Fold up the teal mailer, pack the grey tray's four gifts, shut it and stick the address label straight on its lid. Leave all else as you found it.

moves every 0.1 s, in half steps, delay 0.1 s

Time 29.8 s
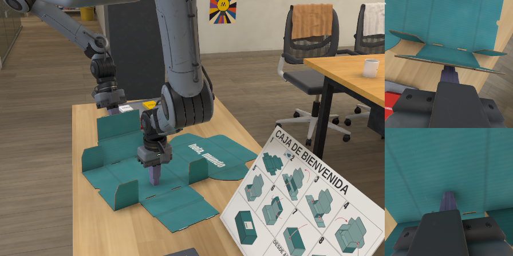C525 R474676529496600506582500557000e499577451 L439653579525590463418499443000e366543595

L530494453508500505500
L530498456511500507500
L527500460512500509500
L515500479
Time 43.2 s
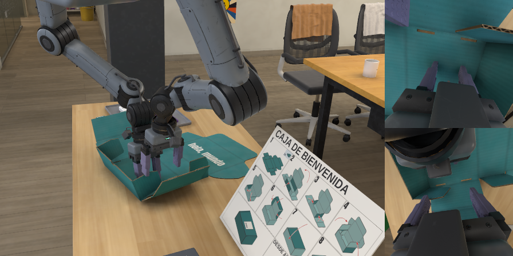C525 R481655515493600507583502556094e524570442 L470675530511598483417500444050e398571571

R509518499
R504516495
hold
hold
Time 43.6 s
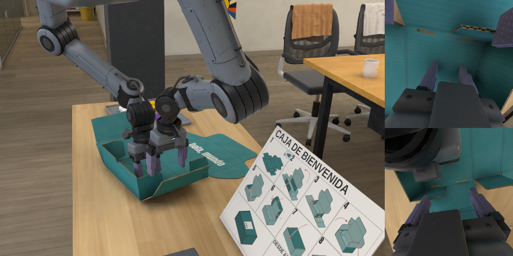C525 R484657517494600507583501556093e525569443 L470675530511598483417500444050e398571571

L487478517498500497500
L475440532495498496500
L462414530492498495500
L454412516489500493500
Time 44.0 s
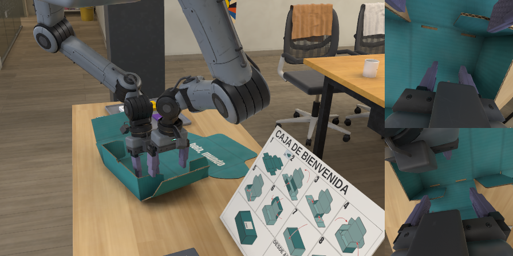C525 R485657516494600507583501556093e525570443 L468669534513597482418501443050e393569575

L442420498487500489500
R494512494 L432434481490500487500
L429470461498502485500
L436508452504500484500
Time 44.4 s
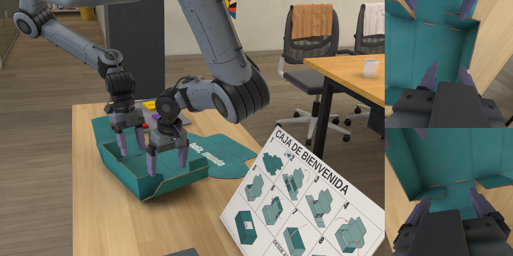C525 R484657517494600507583501556093e525570443 L456651535521595475418503443050e375559583

L465540462505500490500
L497560476
L516570483
L513564487
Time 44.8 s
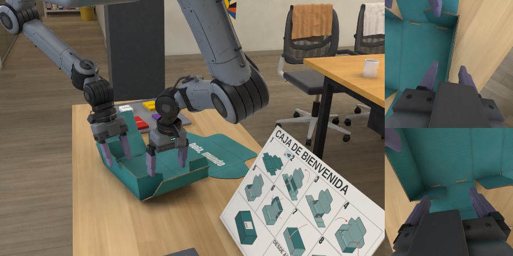C525 R484657517494600507583501556093e525570443 L449659527528593477418510443050e368558578

L505538492
L500512496
hold
L497500499500500500460
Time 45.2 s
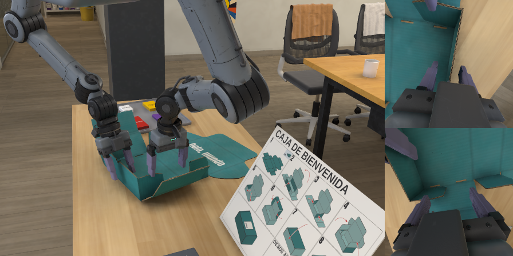C525 R484657517494600507583501556093e525569443 L451667526528593477418511443050e373563574

L497500499500500500460
L496500498500500500460
hold
L496502498500500500460
L497502499500500500472
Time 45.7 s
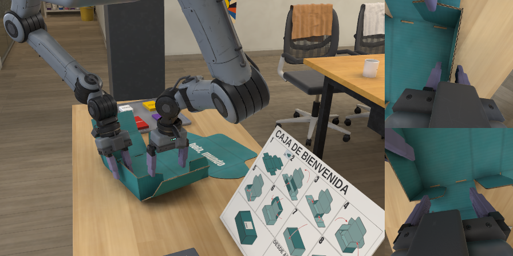C525 R484657517494600507583501556093e525570443 L451667526528593477418511443028e372563574

hold
hold
hold
hold
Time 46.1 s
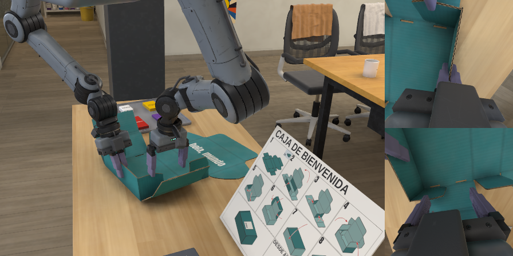C525 R484657517494600507583501556093e525570443 L451668526528593477418511443007e372563574

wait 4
L496500498
hold
hold
R512478504501498497500 L496504498
R531450516501496497500 L496508498
R559462539 L499512498
R575494550 L500514500
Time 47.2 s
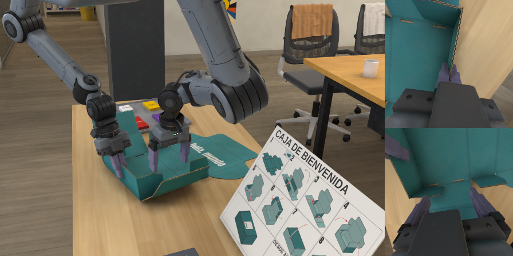C525 R487651518494600507582501557094e525569444 L450668525528593478418511443007e372563574

R580510554499500498500
R578516551
R562532540
R541552524
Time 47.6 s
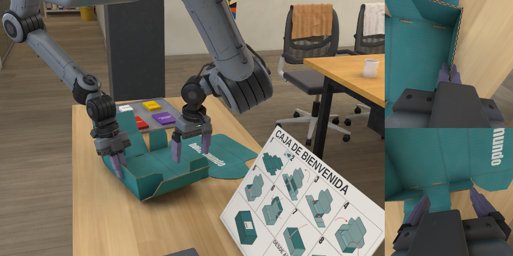C525 R504652530495600507582500557094e529567453 L450668525528593478418511443007e372563574

R518564510
R503562501
R489538490
R483510487
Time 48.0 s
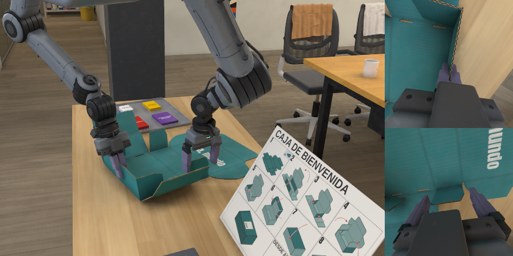C525 R509665534495600507582500557094e529567458 L450668525528593478418511443007e372563574

R486488488
R487476487e508498486
R481470484
R473470479
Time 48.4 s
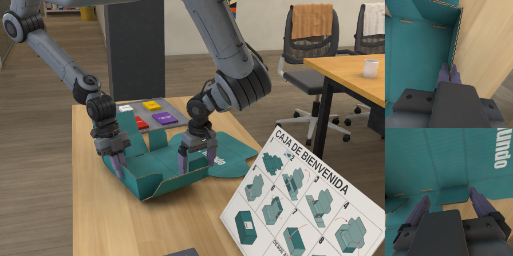C525 R506664532496600508582499557094e529567456 L450668525528593478418511443007e372563574

R466472474
R460476468
R452482464 L500516500
R445492459
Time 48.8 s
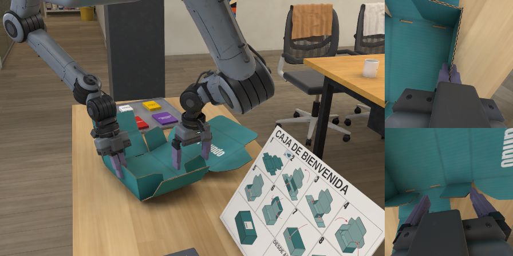C525 R501656528497600509582497557094e529568451 L451668525528593477418511443007e372563574

R443500457
R445510456
R450518460
R457524463
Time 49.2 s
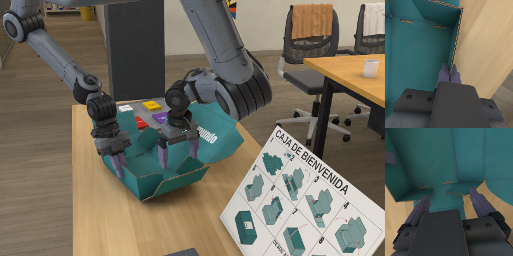C525 R492653522498599510582496557094e526569445 L451668525528593477418511443007e372563574

R467528469
R478528476494500506480
R493528485
R502528492
